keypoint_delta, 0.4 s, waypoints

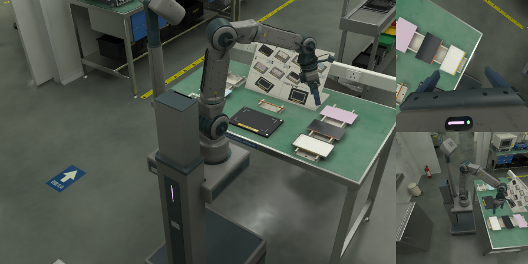R 453 930 1476, 27 94 -19, -8 -17 -98, 110. Base. Camera 1218, -2 60 80, 100 3 0

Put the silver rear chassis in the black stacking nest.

R554656493499495512401527537 B500500500
